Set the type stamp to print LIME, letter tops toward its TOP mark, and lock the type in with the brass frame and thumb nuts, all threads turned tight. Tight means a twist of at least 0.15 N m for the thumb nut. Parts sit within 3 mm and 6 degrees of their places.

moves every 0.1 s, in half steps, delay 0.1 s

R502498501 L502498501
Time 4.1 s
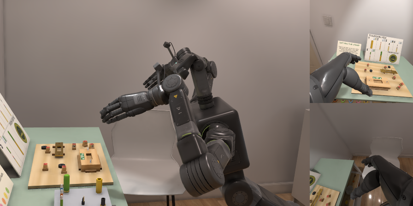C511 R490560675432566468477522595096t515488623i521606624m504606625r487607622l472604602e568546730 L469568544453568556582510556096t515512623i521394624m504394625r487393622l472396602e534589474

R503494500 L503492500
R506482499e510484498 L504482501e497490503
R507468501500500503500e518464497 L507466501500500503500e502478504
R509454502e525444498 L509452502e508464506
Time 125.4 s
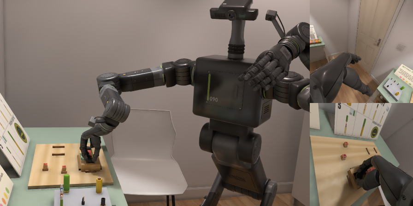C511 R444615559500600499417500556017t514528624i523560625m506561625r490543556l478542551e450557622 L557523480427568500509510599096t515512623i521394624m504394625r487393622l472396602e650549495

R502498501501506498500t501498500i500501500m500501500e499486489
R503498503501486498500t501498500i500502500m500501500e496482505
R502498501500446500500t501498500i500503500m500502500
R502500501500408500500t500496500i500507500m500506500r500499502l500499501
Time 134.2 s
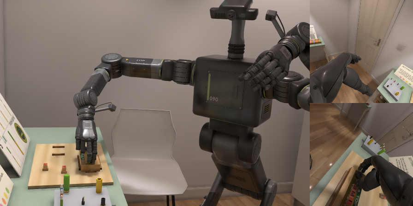C511 R444615560500600501533501406030t515524624i524570626m506569625r490540566l478540559e449539652 L557523480427568500509510599096t515512623i521394624m504394625r487393622l472396602e650549495

R501498498498400499500
R501498498500390500500
R503498500500386500500e496512395
R503498500500382500500
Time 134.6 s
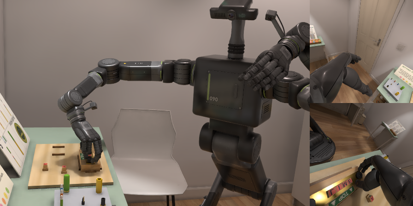C511 R444615559500600500585500447030t515524624i524570626m506569625r490540566l478540559e447544640 L557523480427568500509510599096t515512623i521394624m504394625r487393622l472396602e650549495

R502496501502384501500
R502498501502382501500e515502388
R500498503500382503500
R499498502500382503500
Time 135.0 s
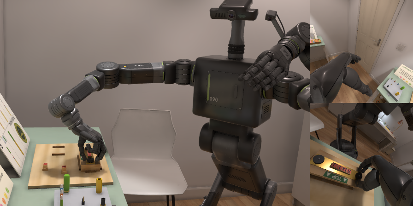C511 R444615559501600499598499521030t515524624i524570626m506569625r490540566l478540559e449546619 L557523480427568500509510599096t515512623i521394624m504394625r487393622l472396602e650549495

R499498502500396503500t500504500i500494500m500496500e518490437
R499498502503432503500t500505500i500493500m500495500
R499498502503468503500t500505500i500493500m500495500
Rt500505500i500493500m500495500
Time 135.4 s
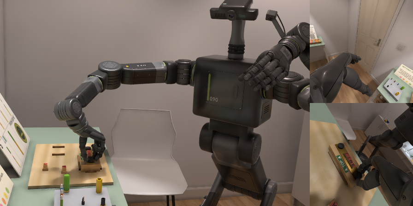C511 R444615559501600500570500571022t515528625i524564626m506565625r490540566l478540559e452544607 L557523480427568500509510599096t515512623i521394624m504394625r487393622l472396602e650549495

Rt500500499i500498499m500495500
Rt500499500m500495500
Rt500506499i499494498m500499499
R499498502499502502500t501512497i499491498m500497498r500500498l501500498
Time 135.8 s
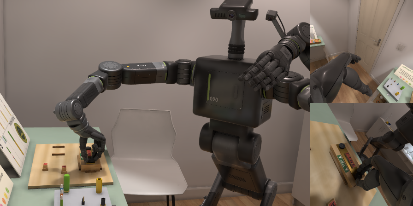C511 R444615559500600501569499573020t515527625i524563626m506562626r490540566l478540559e453544606 L557523480427568500509510599096t515512623i521394624m504394625r487393622l472396602e650549495

R499498502499532502500t501516496i498489498m500495497r500500497
R500498503499576502500t501512497i498491498m500496498r500500497l501500497
R499500504500610500500t502510498r500500497e482508566
R500498503498622499500r500500497l500500498
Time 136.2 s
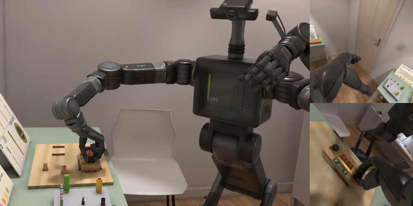C511 R444615559499600500588500548017t513529624i524562626m506562625r490540563l479540557e452545609 L557523480427568500509510599096t515512623i521394624m504394625r487393622l472396602e650549495

R500498503498622499500t504513496m500496498r500500497l500500498
R500498503498622499500t504514496i499491497m500495498r500500497l500500498e485494612
R500498503500622500500t505515496r500501497l500501498
R500498503499622502500m499494498l500501498
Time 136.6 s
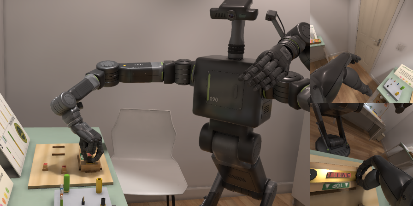C511 R444615559500600501596500470017t513530624i525561626m507562625r490540559l479540554e448545627 L557523480427568500509510599096t515512623i521394624m504394625r487393622l472396602e650549495

R500498503497618500500r500501498l500501498e506484609
R502498501497606500500l500501498
R502498501497596500500e511472569
R502498501499582502500i497490497r499501499
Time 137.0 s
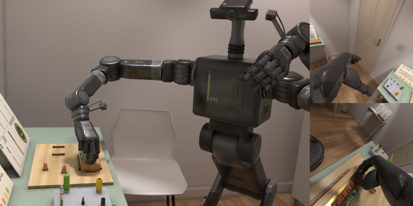C511 R444615559500600501550501413016t514530624i525562626m506562625r490541557l478541552e448542647 L557523480427568500509510599096t515512623i521394624m504394625r487393622l472396602e650549495

R502498501499572502500
R503498503500564500500t504513497m500495498r500501499
R503498503498562499500t504510498i498491498m500497499r500502499
R503498503498562499500t504511497i499491497m500496498
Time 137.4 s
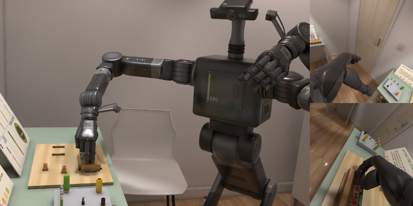C511 R444615559500600501504501400017t514530625i524562626m506562625r490542556l478542551e449538654 L557523480427568500509510599096t515512623i521394624m504394625r487393622l472396602e650549495

R502498501500564500500t504512497
R502500501500564500500t504514496i498490497m500495498
R503498500502572501500
R503498500500584500500m500495498
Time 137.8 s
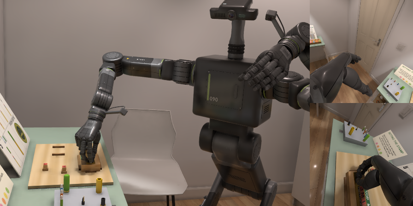C511 R444615559500600500463500407017t515530625i525562626m506562625r490543556l478542551e450538656 L557523480427568500509510599096t515512623i521394624m504394625r487393622l472396602e650549495

R501498498500596500500i498489496
R500498500500606500500
R501498498502616501500
R501498498502622501500e490512390
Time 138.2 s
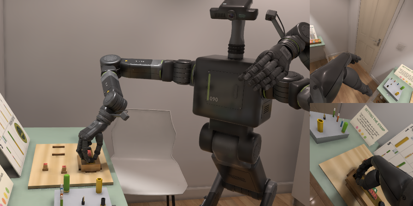C511 R444615559501600500415500447017t515530625i525561626m506561625r490543556l478542551e448541648 L557523480427568500509510599096t515512623i521394624m504394625r487393622l472396602e650549495

R501498498502624501500
R500498500503622500500e504514389
R502498501503616500500t503511497i498493498m500496499
R503496500503580500500t501504499i499498499m500499499
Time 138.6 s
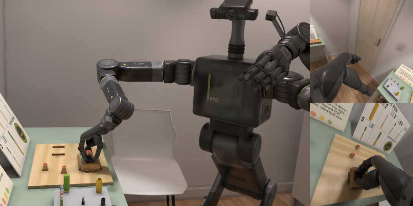C511 R444615559500600499403500525017t514529625i525561626m506561625r490543556l478542551e448544628 L557523480427568500509510599096t515512623i521394624m504394625r487393622l472396602e650549495

R502498501503540500500t500499500i500501500m500501500
R502498501i500501500m500501500
R502496501500492500500t501498500i500502500m500501500
R502496501500454500500t501498500i500502500m500502500e493482533
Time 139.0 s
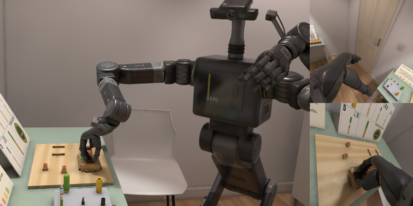C511 R444615559500600500413500549020t514528625i524563626m506563625r490543556l478542551e449546620 L557523480427568500509510599096t515512623i521394624m504394625r487393622l472396602e650549495

R500498503500414500500t501495500i500507500m500506500r500499501l500499501
R500498503500390500500t500497500m500507500r500499502
R502498504500386500500m500504500r500498506l501498505
R502498504500382500500i499501499r500499504l501499504e503482606
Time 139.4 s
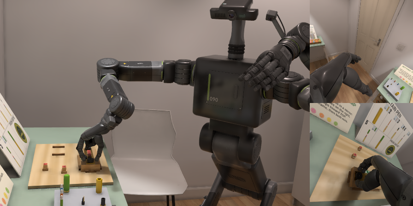C511 R444615559500600500400500497031t515524625i524570626m506570625r490542557l478541552e447543630 L557523480427568500509510599096t515512623i521394624m504394625r487393622l472396602e650549495

R502498501500382500500r500499506l501498504
R502498501498384499500r500499505l501499503
R502498501498390499500r500499503e514486574
R500498503498404499500r500500502
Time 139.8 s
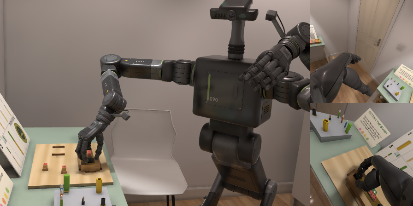C511 R444615559500600501431501428031t515524625i524570625m506570625r490540565l479538558e448541649 L557523480427568500509510599096t515512623i521394624m504394625r487393622l472396602e650549495

R499496502498418499500r500500501l500500501
R499498502498430499500
R498498499498436499500
R498498499497436500500l500501501
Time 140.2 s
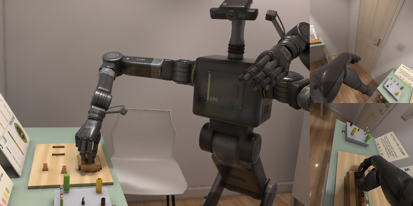C511 R444615560500600501478501402031t515524625i524570625m506570625r490540566l479538559e450538656 L557523480427568500509510599096t515512623i521394624m504394625r487393622l472396602e650549495

R498498499499438502500
R499498502500436500500
R502498501500430500500
R503498500498422499500
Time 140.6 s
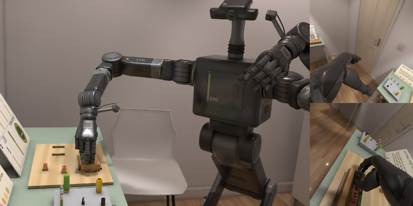C511 R444615559500600501519501402031t515524625i524570625m506570625r490540566l479539560e449538654 L557523480427568500509510599096t515512623i521394624m504394625r487393622l472396602e650549495

R503498500498414499500
R503498500500402500500
R503498500500390500500
R501498498500386500500e494512391
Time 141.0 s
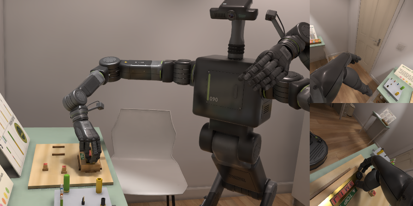C511 R444615559500600500571500429031t515524625i524570625m506570625r490540566l479539560e448543645 L557523480427568500509510599096t515512623i521394624m504394625r487393622l472396602e650549495

R501498498500382500500
R500496500500384500500
R503498503502384501500e514504392
R500498503500384503500
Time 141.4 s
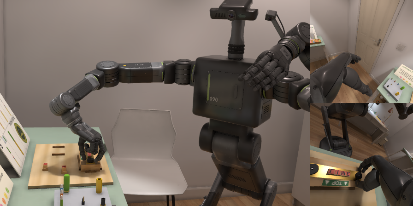C511 R444615559501600499600499499031t515524625i523570625m506570625r490540566l479539560e448545625 L557523480427568500509510599096t515512623i521394624m504394625r487393622l472396602e650549495

R500498503500388503500
R499500502502410501500
R499500502503438503500t500504500i500499500m501498500e513492462
R499500502502468504500t500506500i500496500m501495500
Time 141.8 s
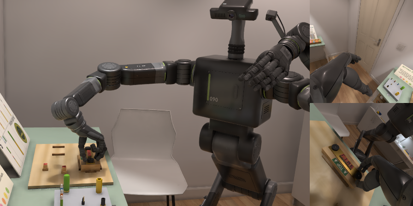C511 R444615559501600499580499561031t515524625i524570625m506570625r490540566l479539560e451545610 L557523480427568500509510599096t515512623i521394624m504394625r487393622l472396602e650549495

R500498503500486503500
Rt500505500i500496500m500495500
R500498503500498500500t500500499i500496500m500495500
Rt500500499i500496500m500495500
